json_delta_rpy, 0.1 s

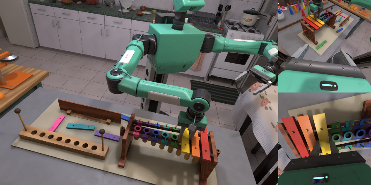R 668 -196 209, -1 -1 -100, -49 -87 1, 31. L 544 187 358, 6 -81 -59, -100 -7 0, 110. Base. Camera 1070 -603 811, -75 29 -60, 29 95 10

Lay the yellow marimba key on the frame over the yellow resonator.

{"right": {"grip": 0.23}}
